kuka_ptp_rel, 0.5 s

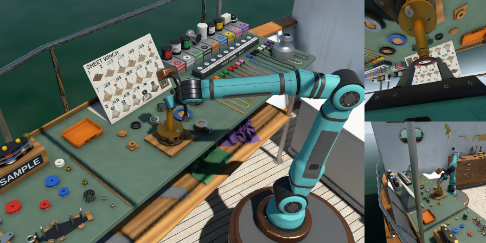R joints -55 -13 110 -42 62 69, 483 370 205, 71 -2 -71, 2 100 0, 55. Base. Camera -597 1037 1168, 64 -43 -64, -56 -83 0

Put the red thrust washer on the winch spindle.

PTP_REL {A1 -0.16, A2 0.04, A3 1.59, A4 -0.65, A5 -1.12, A6 1.38}
GRIP(44.9)
